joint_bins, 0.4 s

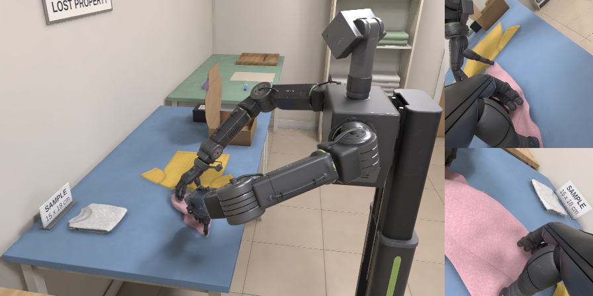R joints 82 35 -121 78 76 -17 19, 597 -148 18, 2 1 -100, 79 62 2, 78, tips 13 -7 104, 18 83 106, 3 85 106, -11 86 102, -23 82 89. L joints 76 32 -111 86 107 -28 -42, 495 41 19, 0 -3 -100, -16 99 -3, 48, tips 12 -9 104, 18 -70 106, 3 -70 105, -11 -70 102, -23 -71 92. Torso joints 753. Base. Camera 247 1091 821, 16 -89 -42, -98 -17 -1

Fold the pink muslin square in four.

125 135 136 138 96 120 160 148 128 138 128 128 117 128 128 115 128 128 115 128 128 115 130 128 129 128 129 128 127 127 81 128 122 127 128 134 128 128 132 128 128 134 128 128 133 128 128 128 128 128
